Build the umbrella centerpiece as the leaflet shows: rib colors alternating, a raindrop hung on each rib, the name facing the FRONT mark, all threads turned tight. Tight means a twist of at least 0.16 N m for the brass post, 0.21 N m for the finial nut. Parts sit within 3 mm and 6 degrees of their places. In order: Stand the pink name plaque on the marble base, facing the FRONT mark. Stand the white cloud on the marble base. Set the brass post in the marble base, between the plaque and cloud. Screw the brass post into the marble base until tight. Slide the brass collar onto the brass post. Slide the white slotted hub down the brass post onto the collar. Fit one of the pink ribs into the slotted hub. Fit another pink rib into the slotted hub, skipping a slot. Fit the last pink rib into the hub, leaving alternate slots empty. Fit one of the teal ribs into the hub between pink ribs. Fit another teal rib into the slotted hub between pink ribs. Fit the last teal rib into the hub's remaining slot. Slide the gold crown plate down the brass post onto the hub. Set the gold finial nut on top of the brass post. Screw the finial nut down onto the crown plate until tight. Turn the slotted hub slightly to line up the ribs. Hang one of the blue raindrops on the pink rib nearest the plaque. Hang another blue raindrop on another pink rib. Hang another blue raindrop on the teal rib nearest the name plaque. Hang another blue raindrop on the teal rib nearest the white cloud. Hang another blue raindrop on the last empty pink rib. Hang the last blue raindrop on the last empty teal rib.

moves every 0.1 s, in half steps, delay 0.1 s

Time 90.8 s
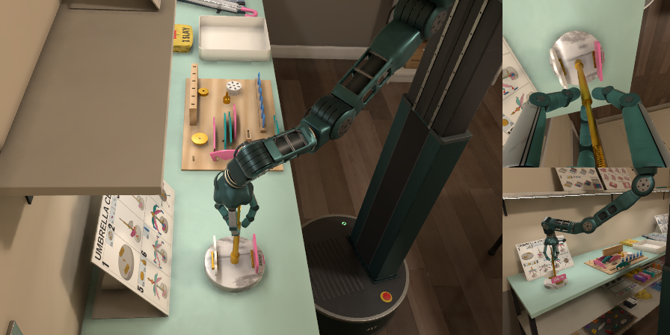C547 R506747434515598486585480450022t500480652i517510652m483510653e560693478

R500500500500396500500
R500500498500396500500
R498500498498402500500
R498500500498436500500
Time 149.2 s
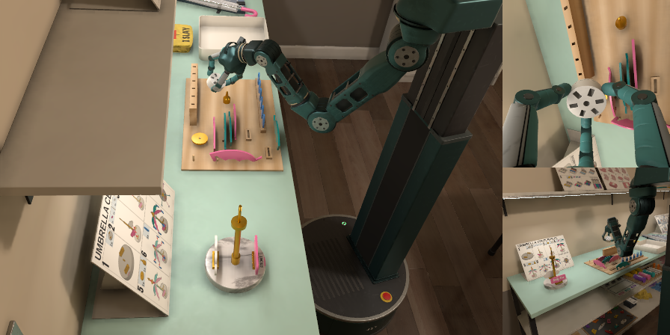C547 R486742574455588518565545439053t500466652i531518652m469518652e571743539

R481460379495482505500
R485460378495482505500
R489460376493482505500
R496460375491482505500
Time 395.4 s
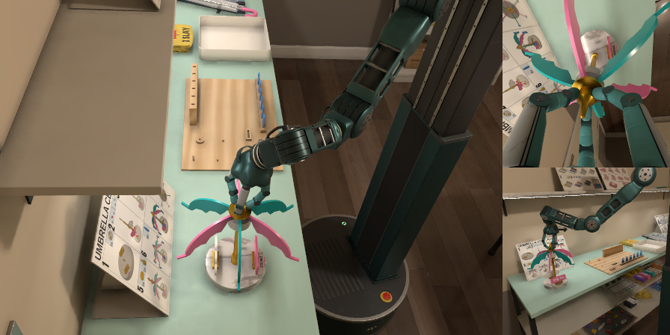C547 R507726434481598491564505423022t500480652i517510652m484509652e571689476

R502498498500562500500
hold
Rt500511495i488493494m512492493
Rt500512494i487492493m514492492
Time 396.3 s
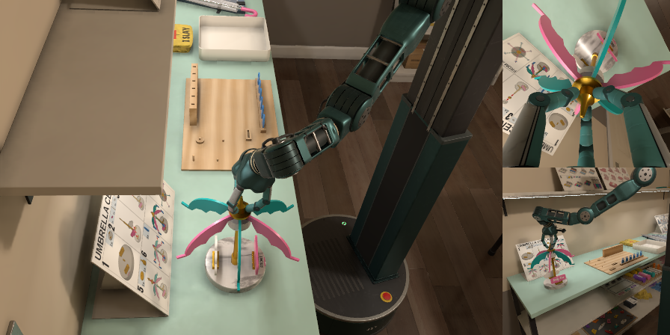C547 R507726434480598498537505407025t500478653i518511652m483510653e566677469

R499500504500404500500t500498500i502501500m498501500
R499500504498400500500t500498500i503501500m497502500
R497500506500400500500t500498499
R497500504500398502500
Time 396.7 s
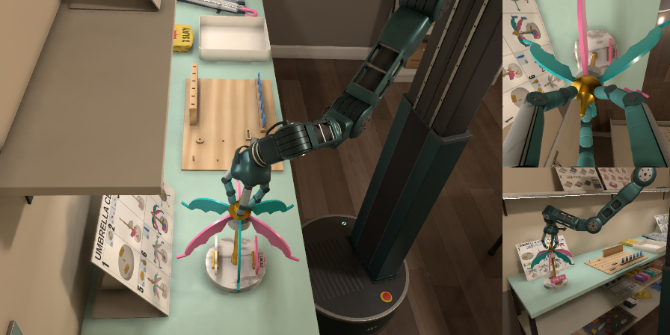C547 R507726434486598485586505449030t500476653i520512652m480511652e571691478

R497500504500398502500m498501500
R498500502498400500500
R496500501498400500500
R496500501498406500500
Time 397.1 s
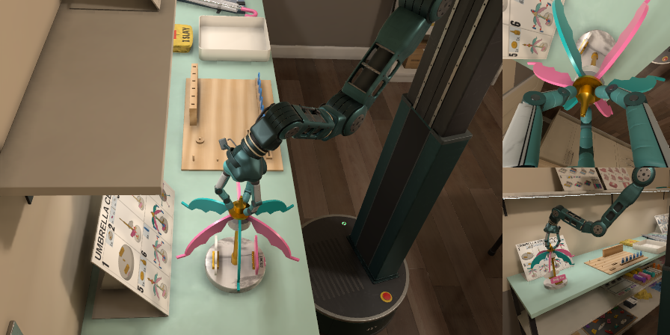C547 R507726434499598479598505518033t500475652i521512652m478512652e571698488

R498500502498438500500
R498500500
R500502500500496500500
hold
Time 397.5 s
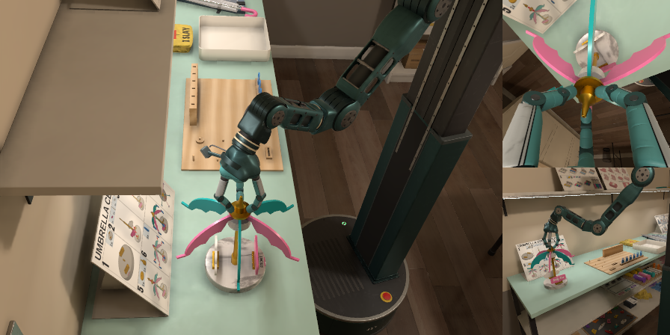C547 R506726434506598480586506552033t500474652i521512652m478513652e566697491

hold
Rt500502500i498499500m502499500
Rt500504500i496498500m504498500
R500500500500502500500
R502500500500506500500t500504500i496498500m504497500
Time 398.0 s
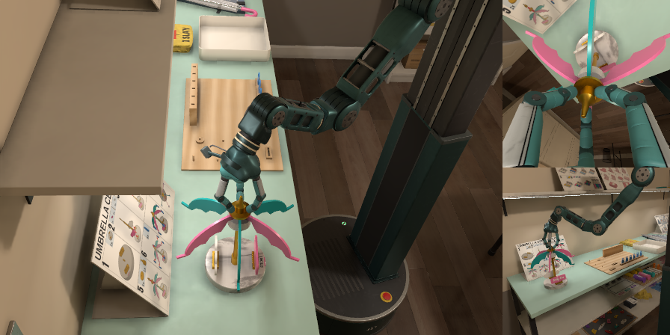C547 R506726434506598480586506551030t500476652i520512652m479512652e566697491

R502500500500526500500t500504500i501500500m504497500
R504500501500548500500t500504501m501500500
R504500499500562500500t500501499i496498498m504498498
R504500499500562500500t500505497i489494495m509495495
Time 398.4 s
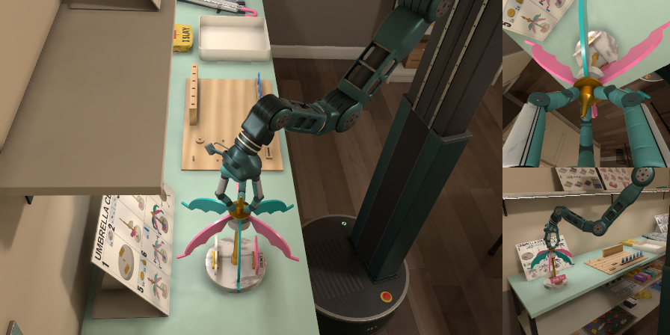C547 R507726434502598479593506536026t500480653i520511653m482510653e569698491

R502500500500540500500t500510494i483490492m514492492
Rt500512494
hold
Ri486491493m512493494
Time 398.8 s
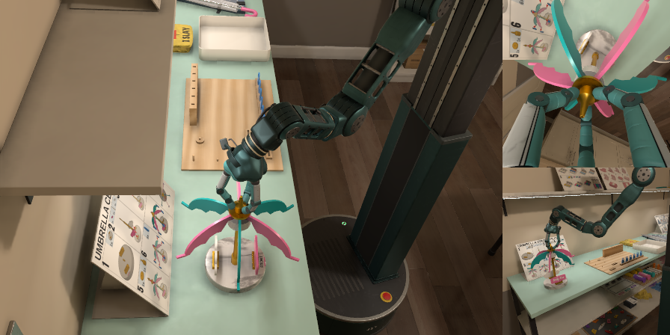C547 R507726434496598479600506507023t500479652i517510652m484509651e571698488

Ri486491493
Ri486491493
R500496500500502500500
hold
R500496502500500500500
hold
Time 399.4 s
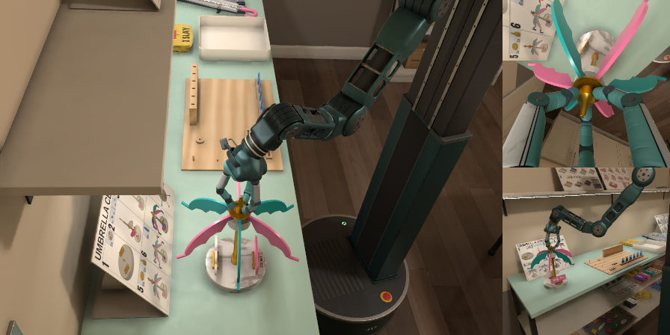C547 R507726434496598479600505507023t500479652i518510652m484509652e571698488

Rt500512495i486490493
Ri486490493
R500496500500512500500t500519490i478485486m521488487
R502496500500532500500t500528484i468480476m531482477
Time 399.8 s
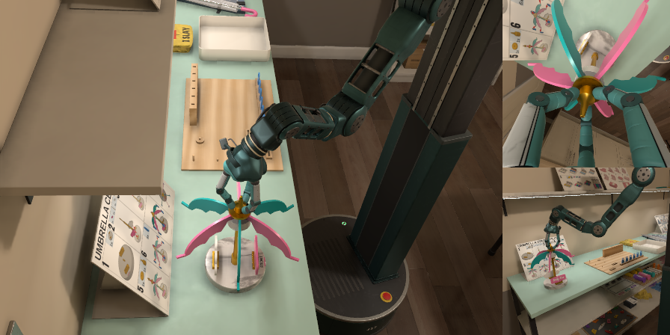C547 R507726434496598480600505507023t500479652i517510652m484509652e571698488

R502496500500536500500t500528483i467479475m532481476
R502496500500522502500i468480475
Rt500528483i468480475
Ri468480475
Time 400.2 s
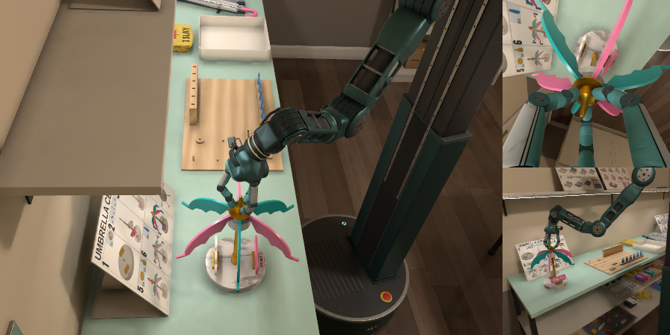C547 R507726434492598481599506489021t500480651i516509651m485509651e572697486

Ri468479475m531481476
R500496500498512500500i469479475
R502496500498532500500i469479475m531481476
R502496500500538500500i469479475m531481476
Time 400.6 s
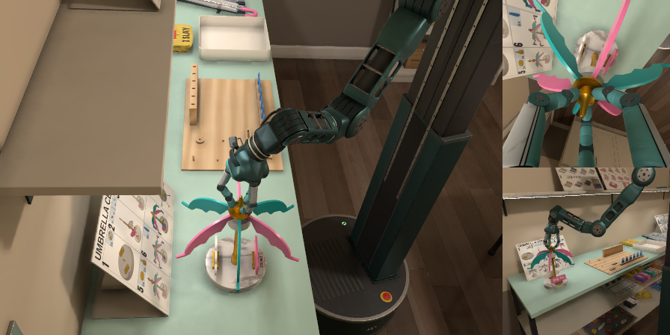C547 R507726434492598481598505483021t500480651i516509651m485509651e572697486

Ri469479476m531481476
R500496502500508500500i469479476m531481476
Ri469479476m531481476
Ri469479476m531481476
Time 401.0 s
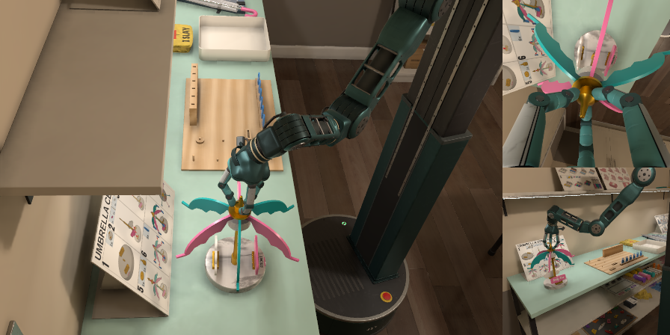C547 R507726434489598483595505469021t500480651i516509651m485509651e572696483

R502496500500512502500i469479476m531481476
R502496500500532502500i469479476m531481476
R502494500498536500500i469479476m531481476
R502494500498522500500i469479476m531481476
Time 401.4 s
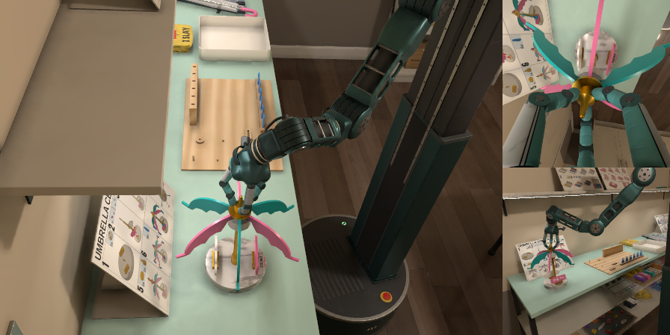C547 R507726434487598484590506457021t500480651i516509651m485509651e572695482

Ri469479476m531481476
Ri469479476m530481476
Ri470479476m530481476
R502496500500512502500i470478476m530481476
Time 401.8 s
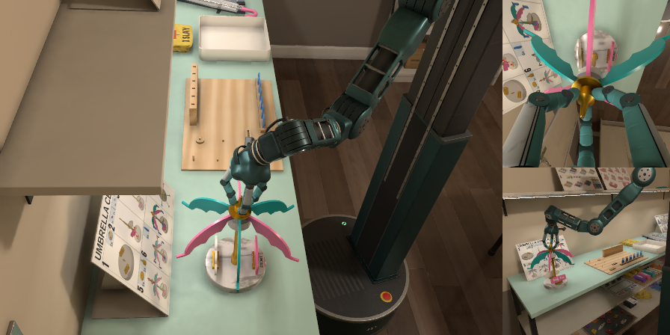C547 R507726434486598485588505452021t500480651i516509651m485509651e572694481

R502496500500534502500i470478476m530481476
R502494500500538500500i470478476m530481477
R502494500500522500500i470478476m530480476
Ri470478476m530480476
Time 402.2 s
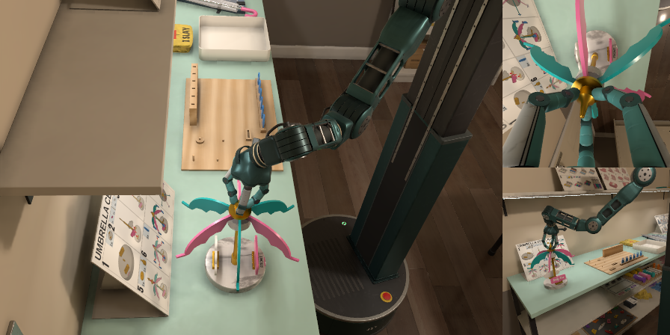C547 R507726434484598488578505437021t500480651i516509651m485509651e571691478

Rt500528482i470478476m530480476
Ri470478476m530480476
R502496502500514500500i470478476m530480476
R502496500500534500500i470478476m530480476
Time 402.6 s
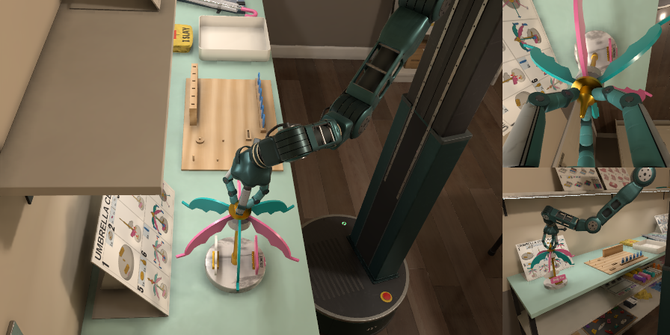C547 R507726434483598488577505436020t500480651i516509651m485509651e571691478

R502494500500538502500i470478476m530480476
Rt500528483i470478477m530480477
R502494502500508502500i471478477m530480477
Ri471478477m530480477
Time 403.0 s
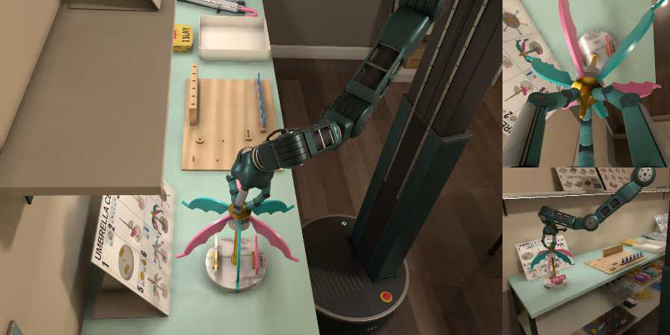C547 R507726434481598491564506423020t500480651i516509651m485509651e570687475

Ri471478477m530480477
R502494500498514500500i471478477m530480477
R502494500498534500500i471478477m530480477
R502494500500538502500i471478477m530480477
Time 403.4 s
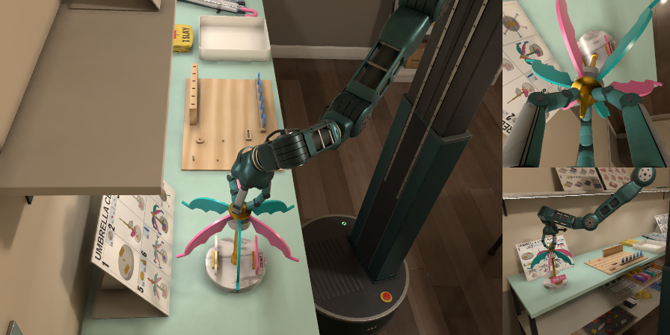C547 R507726434481598492559505420020t500480651i516509651m485509652e570686474

Rt500529482i471478476m530480476
R502494500500508502500i471478477m530480476
Ri471478477m530480476
Ri471478477m530480476
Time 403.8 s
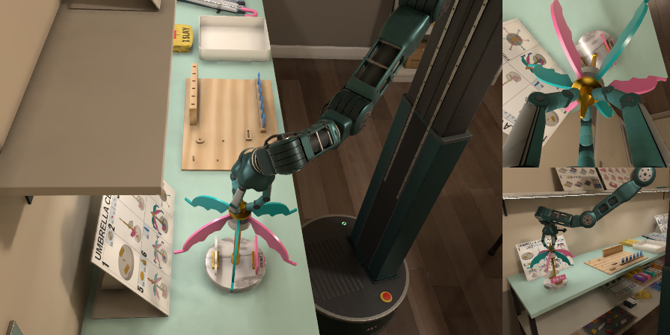C547 R507726434480598495548506412020t500481651i516509651m484509652e568682472

Rt500515492i484488490m516489490
Rt500499500i499500500m501500500
R502494502500478500500i501500500m499500500
R500496502498434500500t500499500i501501500m499501500
R499500506498400500500t500499499i501500499m499501499
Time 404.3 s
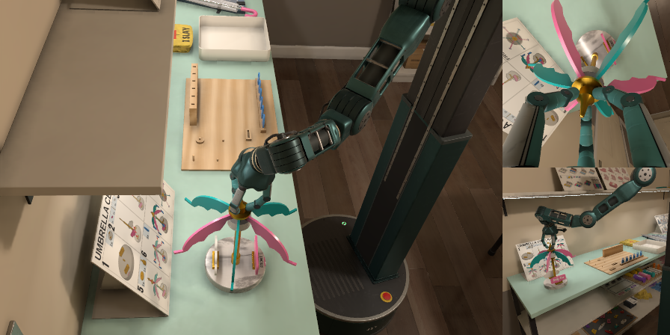C547 R507726434480598494552505415025t500478652i518510652m483510653e569683472

R499502506500388500500t500499499i501501499
R497502506500386502500
R495502503500386502500m499501500
R496502501500386502500t500501500
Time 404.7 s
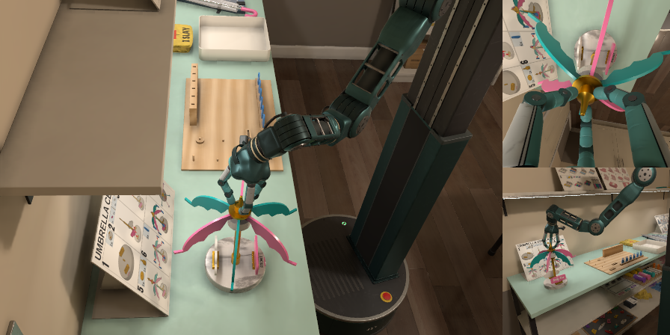C547 R507726434490598482596505473027t500477651i519511651m482510652e572695483

R496502499500384500500
R496502501498408500500
R498500502498452500500
hold
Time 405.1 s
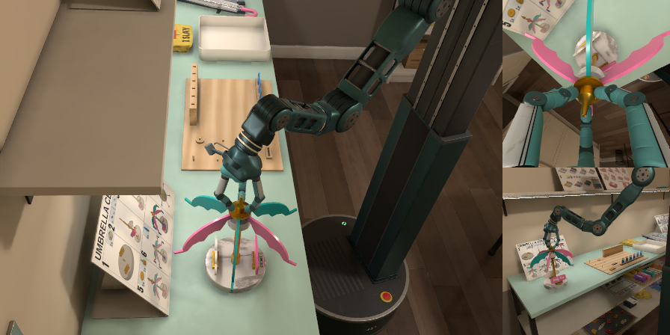C547 R506726434504598480588506546028t500477651i520512651m481511652e567697491

hold
hold
hold
hold
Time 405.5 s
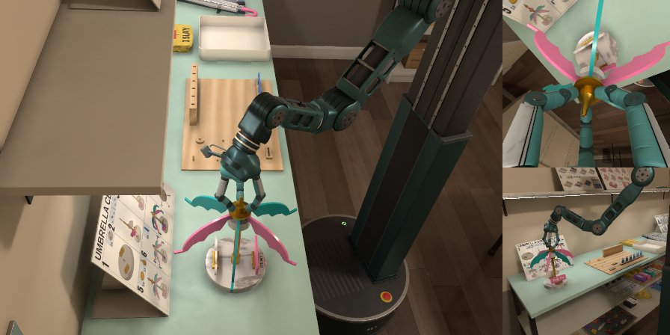C547 R506726434506598480585506552028t500478651i520512651m481511652e566697491

R500504500
Rm498501500
Rt500498501i501501501
hold
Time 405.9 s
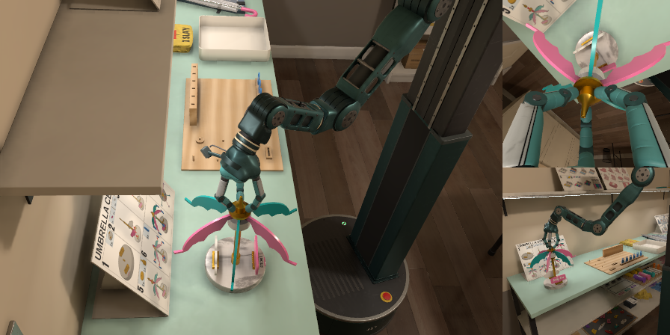C547 R506726434506598480586505551028t500478651i520511651m481511652e567697491

hold
Rt500503501i497498501m503498501
hold
Rt500504500i496498500
R500500500500502500500t500505500i499500500m505497500
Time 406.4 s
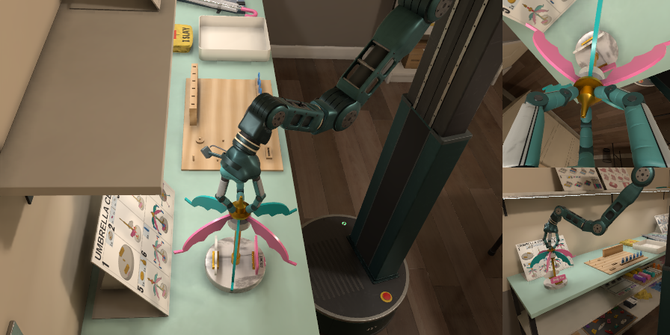C547 R506726434506598480586505551028t500478653i520511653m481511653e567697491

Rt500503500m505497500
R500500500500506500500t500505498i493496497m507496497
R502500500500530500500t500515492i479488488m519489488
R502500500500552500500t500521488i471483481m526485481
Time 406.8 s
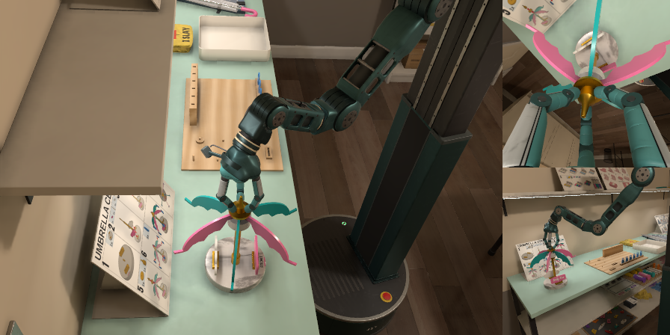C547 R506726434505598480587506550024t500480653i519511653m483510654e567697491

R502498500500544500500i473484483
Rt500523487i471483481m528484480
Rt500525485i468482477m531482476
Rt500528483i466480474m534481473
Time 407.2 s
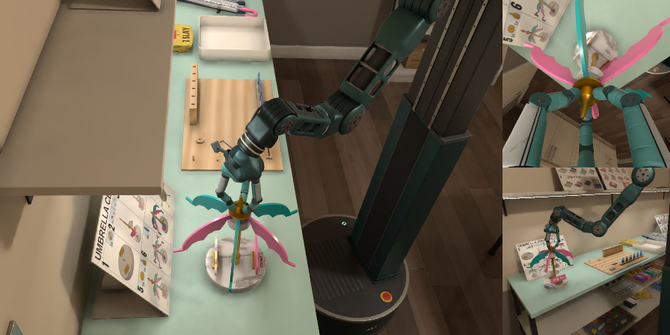C547 R507726434500598479596505526021t500481652i517510652m484509652e569698490

hold
Rt500527483
R500494498
hold
hold
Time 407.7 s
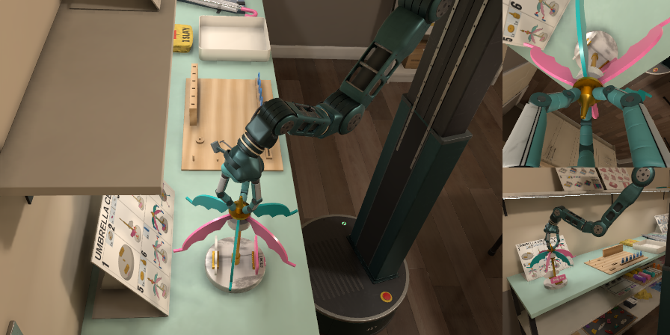C547 R506727434500598480596505527021t500482652i517510652m484509652e569698490

R500492500498474500500
R500492500498448500500
R498492500498458502500
R500492500498482502500
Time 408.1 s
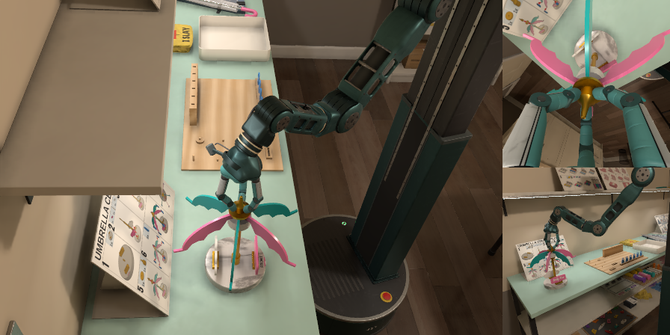C547 R506727434504598480590505543020t500482651i517510652m484509652e567697491

hold
hold
Rt500520489i473484483m527485481
R502494500498506500500t500507497i490494496m510494495
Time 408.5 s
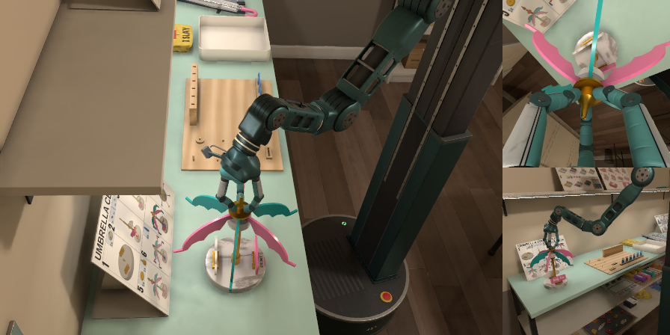C547 R506726434505598481587505550020t500482651i517510652m484509652e567697491

R504494501498538500500t500499500i500500501m499500500
R506494501498574500500t500499500i501500500
R506496499500594500500t500499499i501501499m499501499
R508502499500600500500t500498499i501500498m499501499
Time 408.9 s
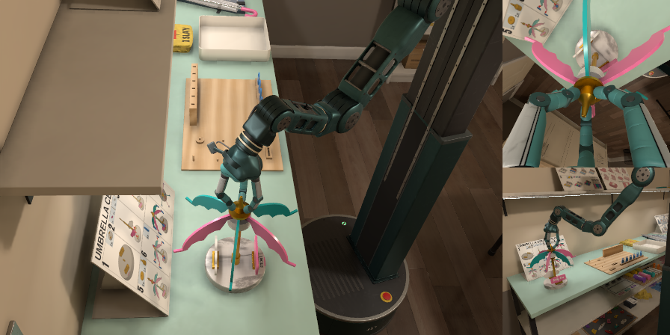C547 R506725434500598479596505526025t500480652i520511653m482510653e569698490

R506504499502602500500t500497499i502501499m497502500
R504506501502602498500
R502504500502602498500
R502504500502602498500t500499500i499500500
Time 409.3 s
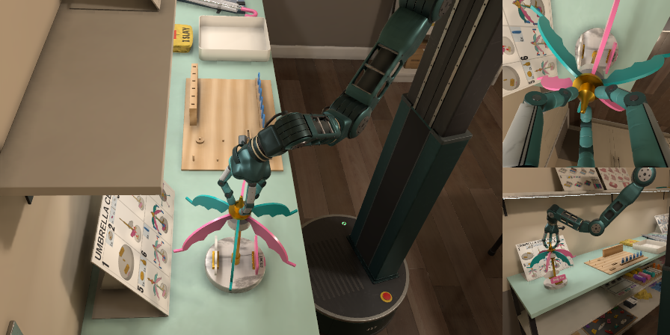C547 R507725433487598483591505458030t500477651i521512652m480511652e572694482

R502500498502600498500
R502500498502594500500t500501500
R502498500504560501500
R502500502502524500500
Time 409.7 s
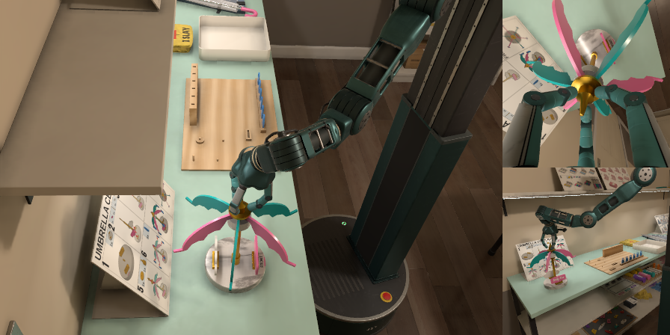C547 R507726434479598495543504410031t500476651i521512652m480512653e567681471

R500500502
hold
hold
Rm499501500
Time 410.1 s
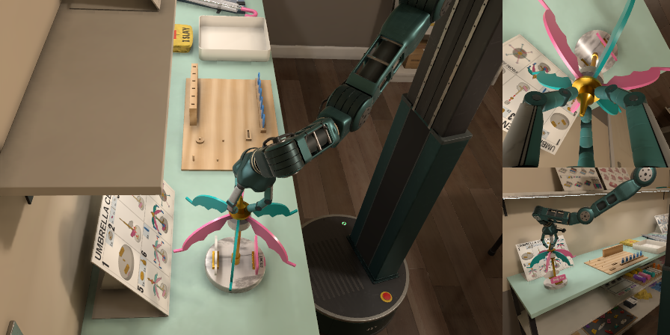C547 R507725434479598498533505406030t500477651i520512652m480512653e566677469

Rt500499501i501500501m498501500
R500502498t500498501
R498504498
hold
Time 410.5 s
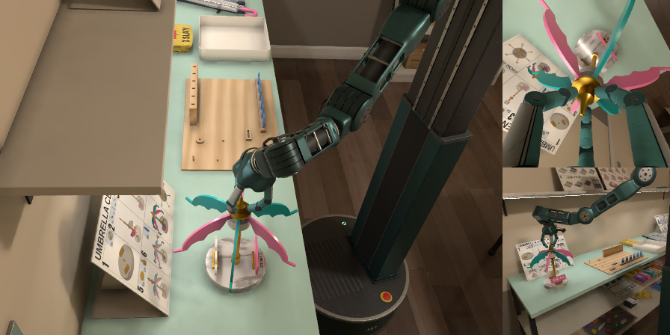C547 R507726434479598498533505406032t500476652i521512652m478512653e566677469

hold
Ri501500500
hold
Rt500504500i496498500m504498500
Rm505497500
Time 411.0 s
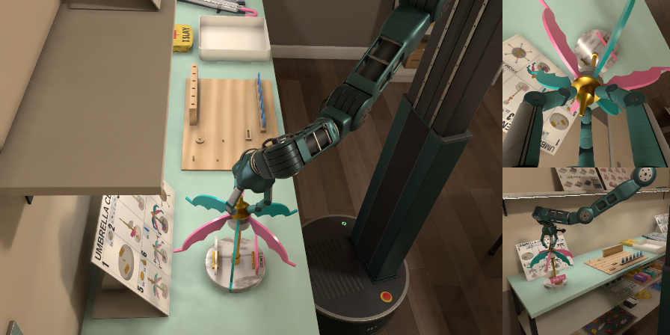C547 R507726433479598498533505406033t500475652i522513653m478513653e566677469

Rt500504500i495497500
Rt500499500i495497500m505497500
Ri499500500m505497500
R500500500500498500500t500504499i495497498m504498498
R500500500500490500500t500517493i482489489m517490489
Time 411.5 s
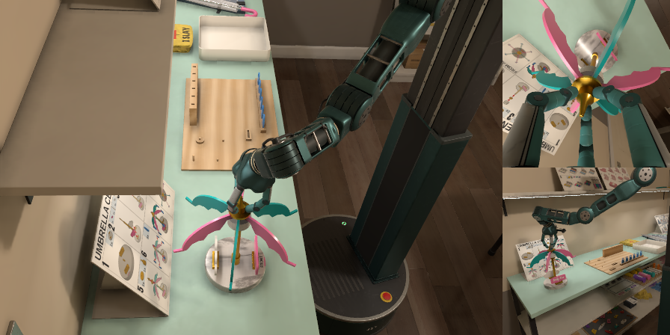C547 R507726434479598498533505406026t500476653i518510653m483510653e566677469

R500500502500470500500t500524488i473484482m525485482
R500500502500460500500t500522489
R502498502500472500500t500524488i472483481m527484481
Rt500526486i470482478m530482477
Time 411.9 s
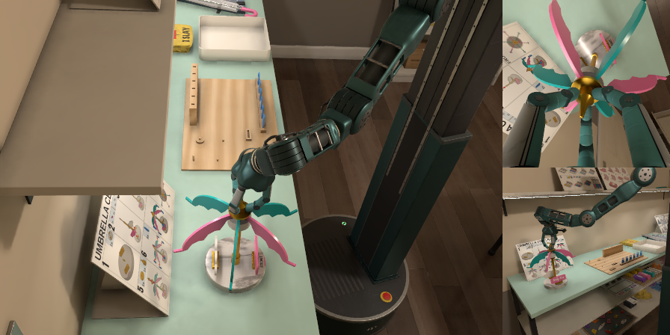C547 R507726434480598495548505412021t500480652i516509652m484509652e568682472

Rt500528484i468481475m533480473
Ri468481475
Ri468481475m533480473
Rm533480473
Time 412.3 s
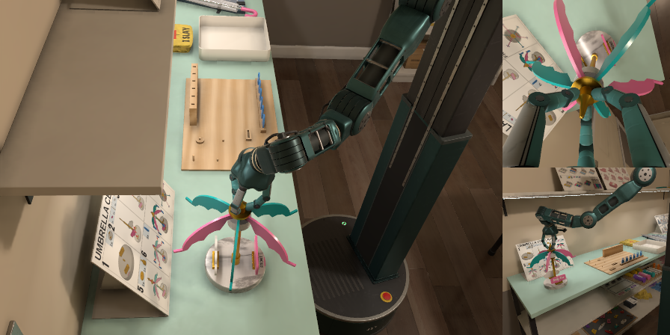C547 R507726434481598494551505414020t500480652i515509651m484509652e568683472

R500494498
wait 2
R500494498500520502500
R500494498500536502500
R500494498500530502500
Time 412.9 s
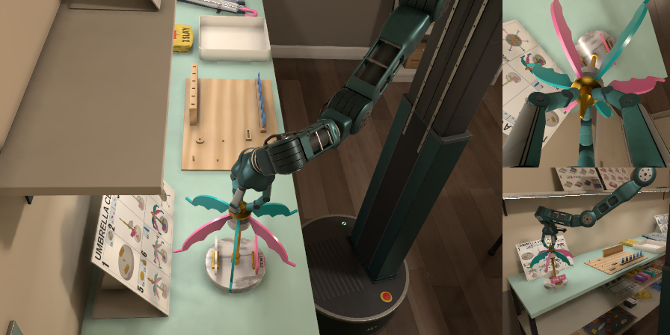C547 R507726434480598496544505410020t500480652i515509651m484509652e568682471

hold
hold
hold
Rt500515493i482489490m518489489
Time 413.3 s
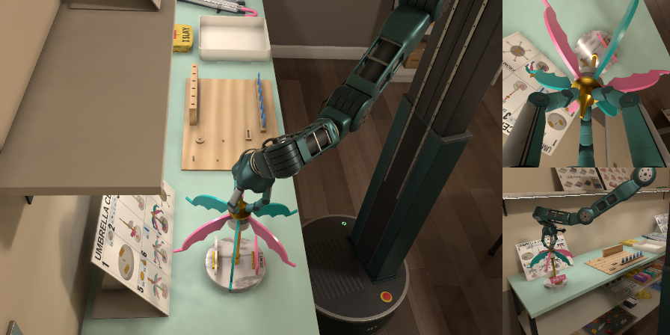C547 R507726434480598498536505407020t500480652i515509651m484509652e567678469

R500494500500496502500t500499500i499500500m501500500
R500494500498464500500i501500500m499500500
R502496502498428500500t500499500i501501500m499501500
R501500506500406502500t500500499i501500499m498501499
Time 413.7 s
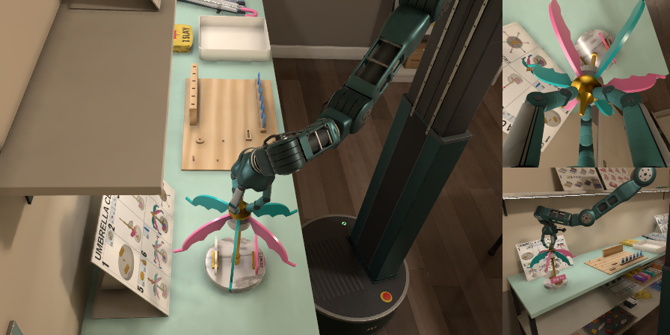C547 R507726433481598494551504414025t500477653i518510652m484509652e567680471

R499502508500400502500t500499499i501501499m497502500
R497502506500400500500
R497502504500402500500
R495502503500402502500t500501500
